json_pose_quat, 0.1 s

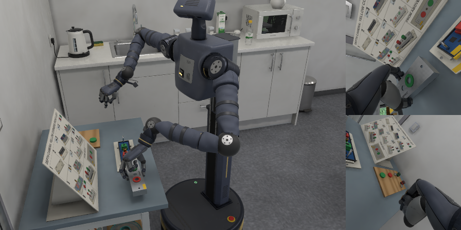R 439 -329 123, 35 -10 -93, 89 36 29, 0, tips 21 44 81, 17 48 124, 6 43 74, -10 40 66, -22 38 60. L 519 239 64, 10 36 -93, -97 24 -1, 50, tips 15 -12 124, 24 -77 125, 6 -77 125, -10 -41 57, -21 -40 52. Base. Camera 873 1213 897, -43 -77 -48, -87 50 -2
{"right": {"position": [0.439, -0.329, 0.123], "rotation": [0.172, 0.564, 0.806, 0.061], "gripper": 0.000, "thumb": [0.021, 0.044, 0.081], "index": [0.017, 0.048, 0.124], "middle": [0.006, 0.043, 0.074], "ring": [-0.010, 0.040, 0.066], "little": [-0.022, 0.038, 0.060]}, "left": {"position": [0.519, 0.239, 0.064], "rotation": [0.153, -0.605, 0.773, 0.116], "gripper": 0.050, "thumb": [0.015, -0.012, 0.124], "index": [0.024, -0.077, 0.125], "middle": [0.006, -0.077, 0.125], "ring": [-0.010, -0.041, 0.057], "little": [-0.021, -0.040, 0.052]}, "base": [0.000, 0.000, 0.000]}

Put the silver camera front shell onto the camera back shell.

{"right": {"index": [0.017, 0.048, 0.125], "middle": [0.006, 0.043, 0.075], "ring": [-0.010, 0.039, 0.067]}, "left": {"position": [0.512, 0.203, 0.099], "rotation": [0.153, -0.602, 0.775, 0.116], "gripper": 0.035, "thumb": [0.018, -0.045, 0.117], "index": [0.022, -0.060, 0.122], "middle": [0.005, -0.061, 0.120], "ring": [-0.011, -0.042, 0.057], "little": [-0.021, -0.041, 0.052]}, "base": [0.000, 0.000, -0.001]}
